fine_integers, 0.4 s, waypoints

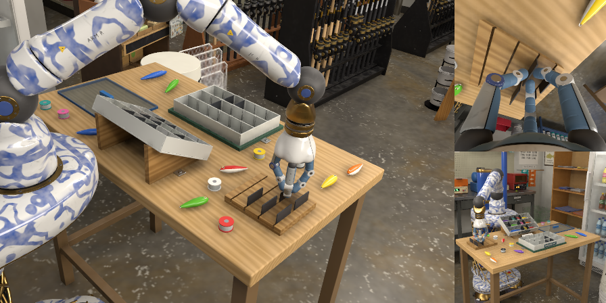R 487 -371 45, 1 1 -100, 1 -100 -1, 12, tips 0 -13 146, 12 7 147, -13 7 146. Base. Camera -226 -800 647, 64 56 -53, 68 -73 6
48746,-37072,4533,-31344,-186,-100,1179,0,-1274,14628,1225,693,14664,-1292,735,14637,0,0,0

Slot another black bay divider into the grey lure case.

48727,-37071,4243,-31351,-186,-117,211,0,-1149,14659,783,474,14640,-796,488,14639,-6,1,0
